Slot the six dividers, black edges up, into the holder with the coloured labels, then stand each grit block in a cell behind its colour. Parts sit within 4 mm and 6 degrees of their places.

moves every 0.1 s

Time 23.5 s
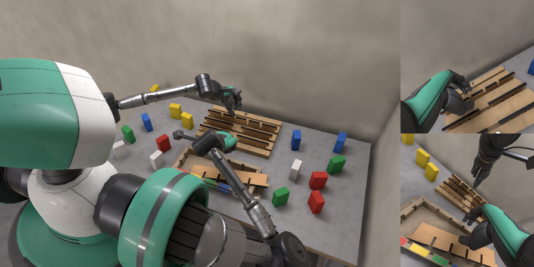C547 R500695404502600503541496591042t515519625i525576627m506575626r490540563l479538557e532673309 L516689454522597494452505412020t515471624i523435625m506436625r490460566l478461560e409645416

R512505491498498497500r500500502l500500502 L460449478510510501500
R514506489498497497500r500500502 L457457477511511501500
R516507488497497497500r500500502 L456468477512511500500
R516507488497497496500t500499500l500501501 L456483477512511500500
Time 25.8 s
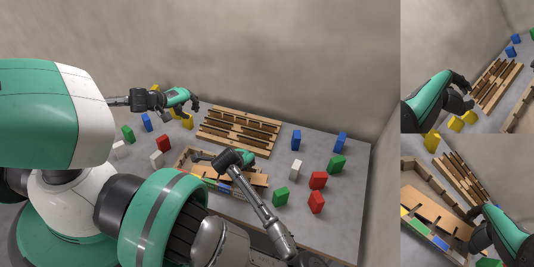C547 R516706392514599495532500595057t515511624i524583625m506583625r490540566l479539560e540663294 L478672435527594521428534439020t515471624i523435625m506436625r490460566l478461560e362645420

R501509500
R500507500
R500504500
hold
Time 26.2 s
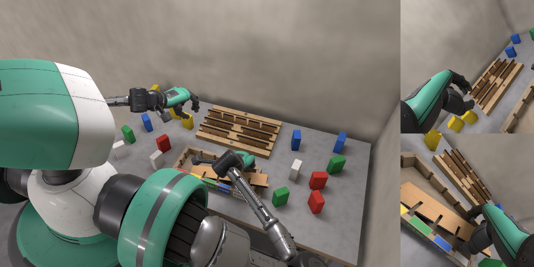C547 R516709392514599495532500595057t515511624i524583625m506582625r490540566l479539560e539663294 L478672435527594521428534439020t515471624i523435625m506436625r490460566l478461560e362645420

R500502500
hold
Rm500502501
Rt500502500i500498500m500499501
Rt500505500i500495500m500496501
Rm500495500
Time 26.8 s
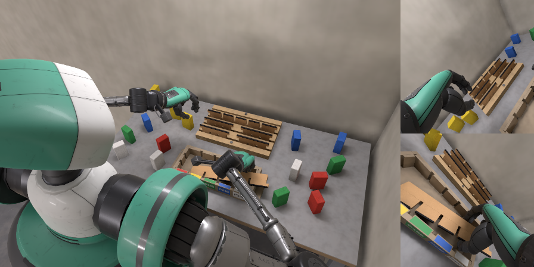C547 R516709392514599495532500595053t515512624i524581625m506580625r490540566l479539560e539663294 L478672435527594521428534439020t515471624i523435625m506436625r490460566l478461560e362645420

Rt500505500i500495500m500495500
Rt500504500i500495500m500495500
Rt500499500i500495500m500499500
Rt500504499i500499500m500498499
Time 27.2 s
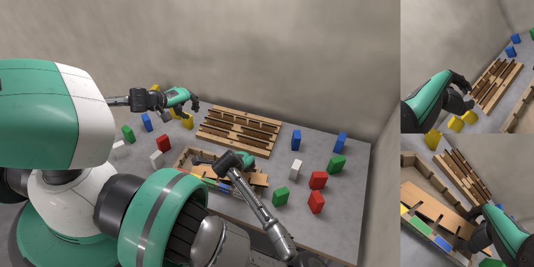C547 R516709392514599495532500595047t515514625i524576625m506576626r490540566l479539560e539663294 L478672435527594521428534439020t515471624i523435625m506436625r490460566l478461560e362645420

Rt501511499i499498500m500496499r500500498l500500498
Rt501517497i499496499m500494498r500500497l501500497
Rt501515498i499494499
Rt501515498i500492499m500492498r500500497l501501497
Rr500500497
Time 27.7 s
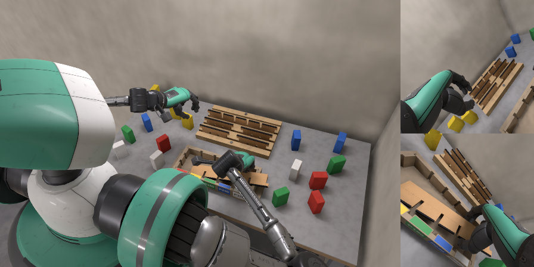C547 R516709392514599495532500595045t515516624i523577625m506576625r490540563l479539557e539663294 L478672435527594521428534439020t515471624i523435625m506436625r490460566l478461560e362645420

Rl500500498
Rr500500497l500500498
hold
Rr500501497l500501498
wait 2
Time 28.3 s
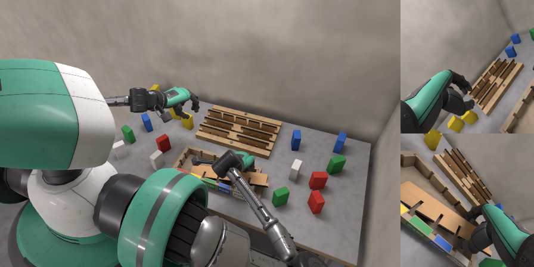C547 R516709392514599495532500595045t515516624i524576625m506576625r490541558l479541553e539663294 L478672435527594521428534439020t515471624i523435625m506436625r490460566l478461560e362645420

Rr499501498l500501498
R500498500
R500496500
R500491501r500502499
R500486501
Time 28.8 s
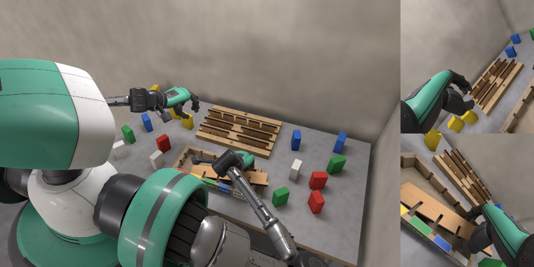C547 R516708392514599495532500595045t515516624i524576625m506576625r490542556l478542551e540663294 L478672435527594521428534439020t515471624i523435625m506436625r490460566l478461560e362645420

R501483501
R500482500
R500481500
R500481501
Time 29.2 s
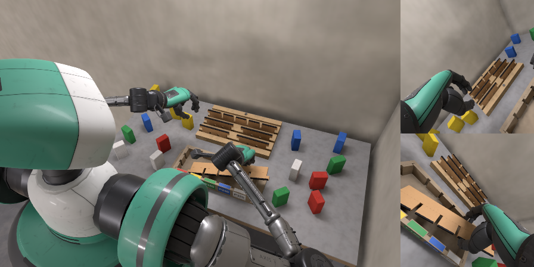C547 R516700392514599495532500595045t515516624i524576625m506576625r490543556l478542551e541661295 L478672435527594521428534439020t515471624i523435625m506436625r490460566l478461560e362645420

R501482501
R500484501
R500488500
R500492500
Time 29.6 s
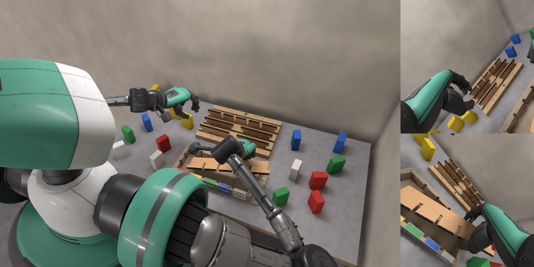C547 R516694393514599495532500595045t515516624i524576625m506576625r490543556l478542551e542660297 L478672435527594521428534439020t515471624i523435625m506436625r490460566l478461560e362645420

R500496500
hold
hold
R501498501499502501500
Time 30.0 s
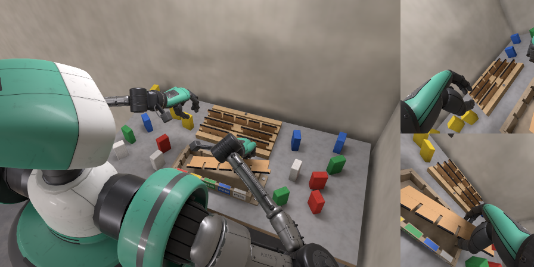C547 R516693393514599495532500595045t515516624i524576625m506576625r490543556l478542551e542660297 L478672435527594521428534439020t515471624i523435625m506436625r490460566l478461560e362645420

R502495502497504502500
R504490505494506503500
R506487507492508504500
R508484509490510505500
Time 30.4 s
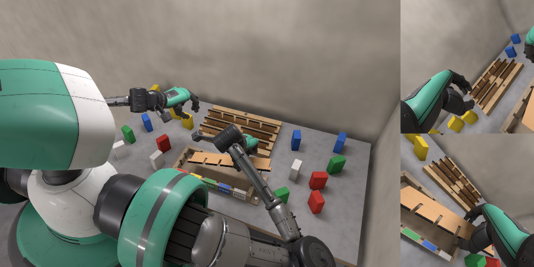C547 R518690394509599487539509592045t515516624i524576625m506576625r490543556l478542551e541662304 L478672435527594521428534439020t515471624i523435625m506436625r490460566l478461560e362645420

R509483509489511507500 L502499500
R509483509489512508500 L506498497500501499500
R510485509489513508500e499493531 L510496493501502498500
R510487509489513509500e503486528 L515495490502503497500
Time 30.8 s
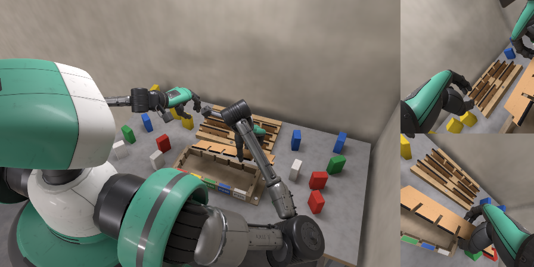C547 R520684397497596473550525583045t515516624i524576626m506576625r490543556l478542551e540663317 L479672434528594521428535440020t515471624i523435625m506436625r490460566l478461560e363645420

R511489509489513509500e504484524 L520494487502504496500
R510494509490512510500e503486520 L526494484502504496500
R510498509490513510500e503486517 L530492482502505495500
R510500509491513511500e502487515 L532492481503505494500
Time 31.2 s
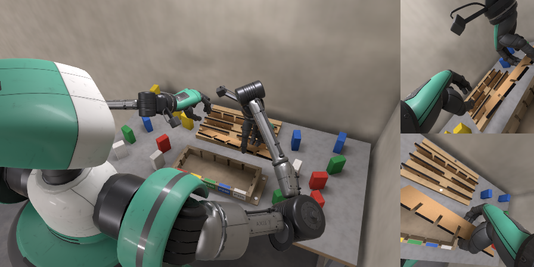C547 R524680400478589461559544568045t515516624i524576626m506576625r490543556l478542551e541657326 L488669429534591522427540445020t515471624i523435625m506436625r490460566l478461560e371647421

R510500509491513511500e502487513 L532494481503505494500
R511500508492512511500e502487512 L531496482502504495500
R511501508492512512500e502488510 L530498484501504496500
R511502508493513512500e501489509 L529499485501504496500
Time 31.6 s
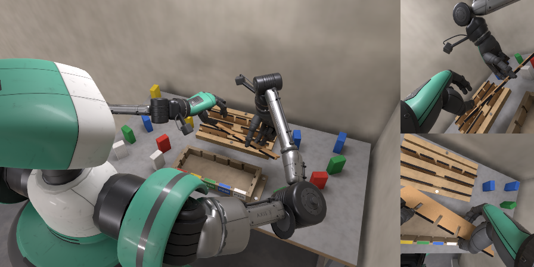C547 R528681404454577455560564548045t515516624i524576626m506576625r490543556l478542551e542651331 L503667420543588522427548452020t515471624i523435625m506436625r490460566l478461560e382650421

R510502507493513512500e501489509 L527500487502503496500
R510502507494512512500e501489508 L524502489501503497500
R509503507495512512500e501490507 L522504490501502497500
R508503506496511511500e501491506 L519505493
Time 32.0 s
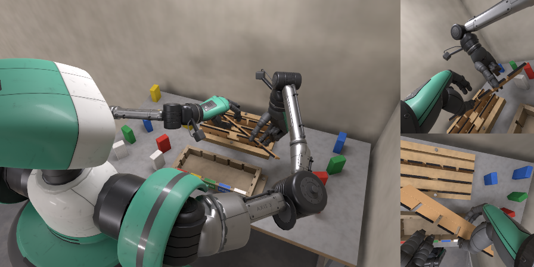C547 R531681407434563459555578531045t515516624i524576626m506576625r490543556l478542551e542647335 L514668415547585522427552455020t515471624i523435625m506436625r490460566l478461560e391652419

R507503504496509509500e501492505 L515506494500501499500
R505503503498506506500e502493503 L511505497500501499500
R503502502499504504500e502495502 L508504498
L505502498
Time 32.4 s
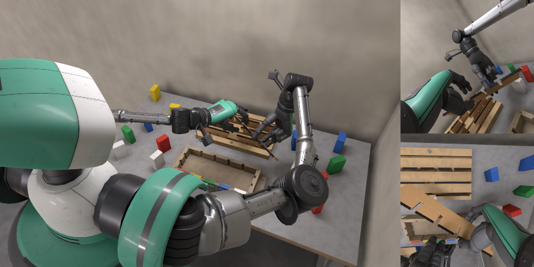C547 R533682409424554463549584523045t515516624i524576626m506576625r490543556l478542551e543644336 L519670414549585521427553456020t515471624i523435625m506436625r490460566l478461560e395654417

L503501499
hold
hold
L500500499
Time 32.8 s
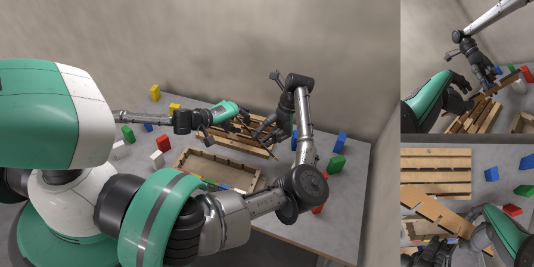C547 R533682409424554464549584523045t515516624i524576626m506576625r490543556l478542551e543644336 L520670413549585521427553456020t515471624i523435625m506436625r490460566l478461560e396654417

hold
L500500500t500497500i500503500m500502500
L501501501t500496499i500502499m500502499l501500499
L502502501t500498500i500502500m500502500l501500500
L504505501500501500500t500497499i500501499
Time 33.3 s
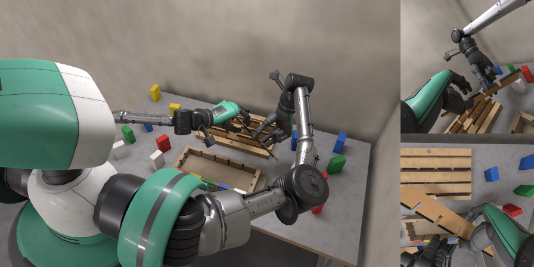C547 R533682409424554464549584523045t515516624i524576626m506576625r490543556l478542551e543644336 L520671413549585521427553456015t515468624i523438625m506438625r490460566l479461559e397654417

L505508502t501494498i500503499m500503499r500500498l500500498
L506510504500501501500t500499500i501500500m500501500r499500500l499500500
Rt500515498m500493499 L507510504500502501500t500497499i500501500m500502499r500500499l500500499
L507509504t500495499i500502500m500503499r500500497l500500498
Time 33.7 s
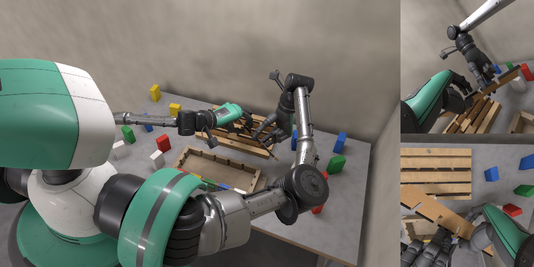C547 R533682409424554464549584523045t515516624i524576626m506576625r490543556l478542551e543644336 L522674415548585521426552457011t516465623i524439625m506439625r490460565l478461559e398655416

L506508503500501500500t500503501i500500501m500499501r500500501l501500501
L505506502i500499501
L503504501r500500502l500500502
Lm500499500
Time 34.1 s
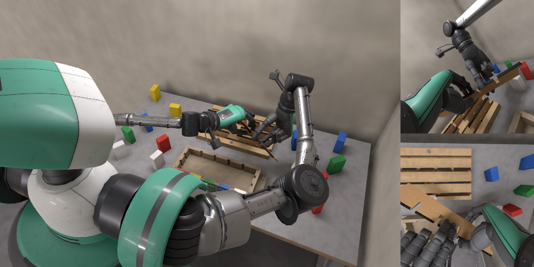C547 R533682409424554464549584523045t515516624i524576626m506576625r490543556l478542551e543644336 L525677416548585520426552458013t515467624i524439625m506439625r490460566l479461560e399656415

L500500500
hold
hold
Lt500495500i500505500m500505500
hold
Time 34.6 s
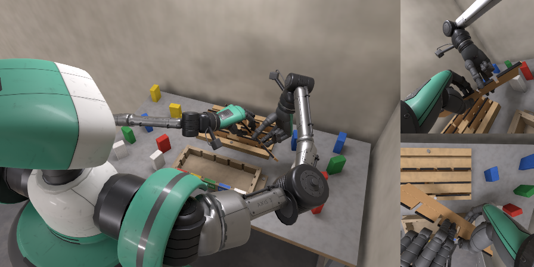C547 R533682409424554464549584523045t515516624i524576626m506576625r490543556l478542551e543644336 L525678416548585520426552458010t515466624i524441626m506441625r490460566l478461560e399656415

Lt500495500i500506500m500505500
Lt500496500i500506500m500505500
Lt500496500i500506500m500505500
Lt499500500i500501500m500506500
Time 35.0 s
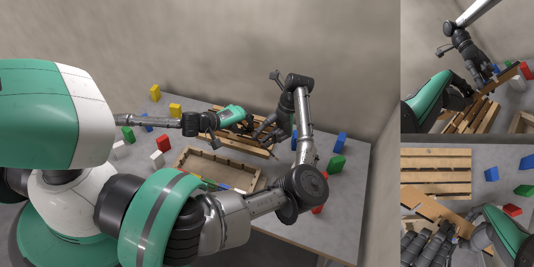C547 R533682409424554464549584523045t515516624i524576626m506576625r490543556l478542551e543644336 L525677416548585520426552458003t515464625i524446627m506445626r490460566l478461560e400656415

Lt500495498i499503498m500501498
Lt501490496i499505497m500502497r500499498l501500498
Lt501486495i499506497m500503497r500500497
Lt501488496l501500497
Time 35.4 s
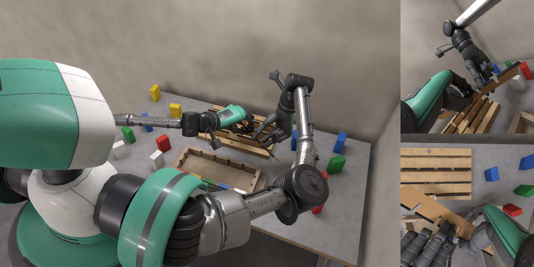C547 R533682409424554464549584523045t515516624i524576626m506576625r490543556l478542551e543644336 L525678416548585520426552458002t515462624i524446625m506445625r490460564l479461558e399656415

Li498507498r500500497
Lm499505498r500500497l501500497
hold
Lr500500497l500500498
Ll500500498
hold
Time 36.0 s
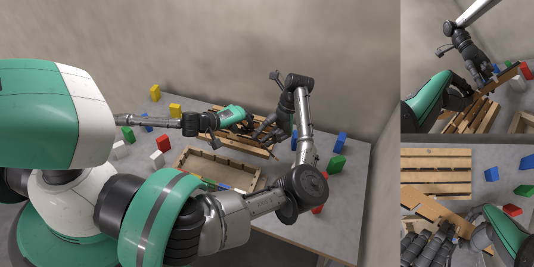C547 R533682409424554464549584523045t515516624i524576626m506576625r490543556l478542551e543644336 L525678416549585520426552458001t515462624i524446626m506445625r490460559l479461554e399656415

Lr500499498l500499498
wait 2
Rt501507499i499496499m500496499 Lr499499498l500499499
Rt499500500i500499500m500499500
Rt500499500i500501500m500501500
Rt500499500i500502500m500502500 Lr500498499l500499499
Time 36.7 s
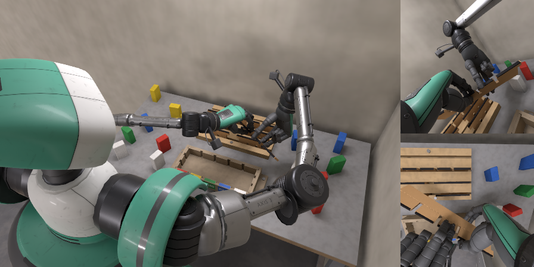C547 R533682409424554464549584523048t515514624i524577626m506577626r490543556l478542551e543644336 L525678416548585520426552458001t515462624i524446626m506445625r490458556l478459551e399656415

Rt500498500i500503500m500503500
Rt500497500i500503500m500503500
Rt500494500i500507500m500507500r500498504l500499503
hold
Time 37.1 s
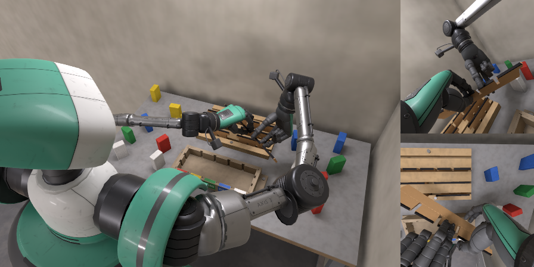C547 R533682409424554464549584523055t515511624i524581626m506581626r490543556l478542551e543644336 L525678416548585520426552458001t515462624i524446626m506445625r490457556l478458551e399656415

Rt500497500r500498507l501498506
Ri500501500r500500504l500499504
Rr500500504l500500503
Rr500500502l500500502
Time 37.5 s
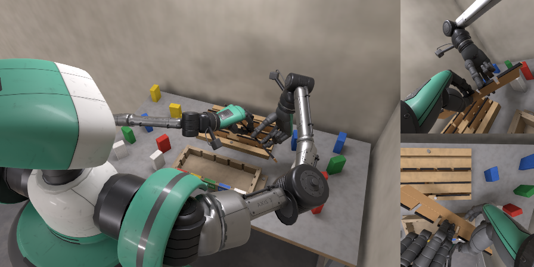C547 R533682409424554464549584523062t515508624i524585626m506586626r490541563l478540557e543644336 L525678416548585520426552458001t515462624i524446626m506445625r490457556l478458551e399656415

R501499501r500500502
R503497502r500500502
R506494504l501500501e501490505
R511492505r500499501e501486508
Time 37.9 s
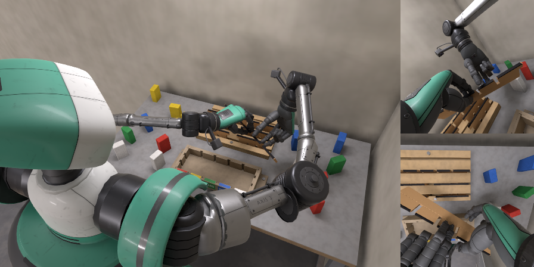C547 R535681410424554464549584523062t515508624i524585626m506586626r490541565l479540559e543643337 L525678416548585520426552458001t515462624i524446626m506445625r490457556l478458551e399656415

R514490507r500499501
R514490507l500499501
R512491506
R510493504500500499500
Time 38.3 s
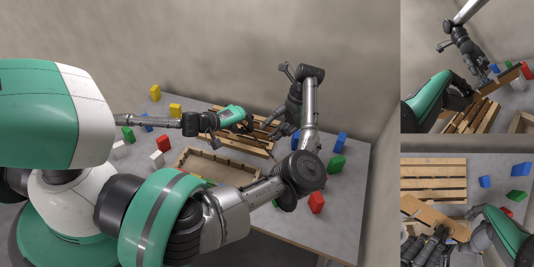C547 R540677412424554464549584523062t515508624i524585626m506586626r490540566l479539560e542638342 L525678416548585520426552458001t515462624i524446626m506445625r490457556l478458551e399656415

R508494504501499497500
R508496503503497494500
R510496503506496490500
R513496503508494486500
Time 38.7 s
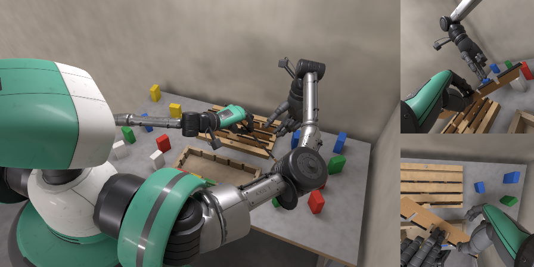C547 R545676414432563464556577529062t515508624i524585626m506586626r490540566l479539560e542636342 L525678416548585520426552458001t515462624i524446626m506445625r490457556l478458551e399656415

R516496504510492482500
R518496505512491480500
R519496505515490479500
R520496505516490479500
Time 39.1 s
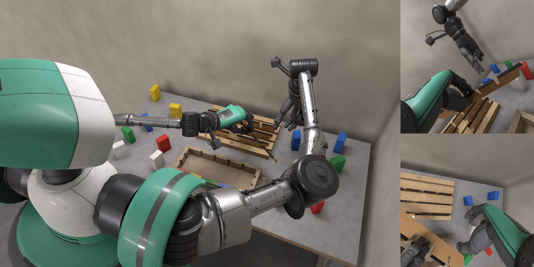C547 R553675416458586470570552550062t515508624i524585626m506586626r490540566l479539560e546635335 L525678416548585520426552458001t515462624i524446626m506445625r490457556l478458551e399656415

R518497504515491480500
R517497504514492482500
R514498503513493486500
R511498502511494489500
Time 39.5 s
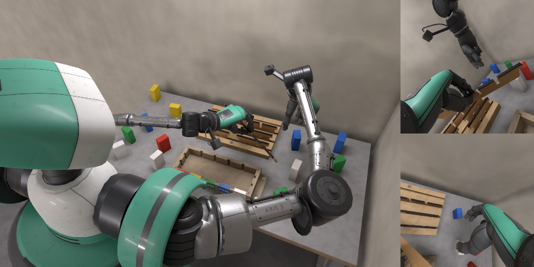C547 R561674418482597484572524565062t515508624i524585626m506586626r490540566l479539560e549635326 L525678416548585520426552458001t515462624i524446626m506445625r490457556l478458551e399656415

R507499501507496493500
hold
hold
hold
